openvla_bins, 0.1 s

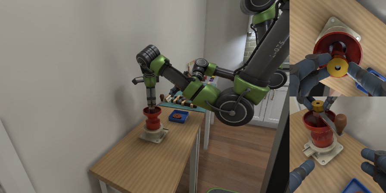R 172 4 785, -76 65 7, -29 -43 86, 70, tips 0 -44 145, 12 43 146, -12 43 147. L 34 30 707, 8 94 34, 2 -34 94, 21, tips 0 21 145, 12 -18 146, -12 -16 146. Camera 462, -8 -94 -34

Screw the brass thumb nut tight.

128 128 128 128 128 128 140 128 128 128 128 128 128 128 128 128 128 128 128 128 128 128 11 128 126 126 128 130 126 128 130 127
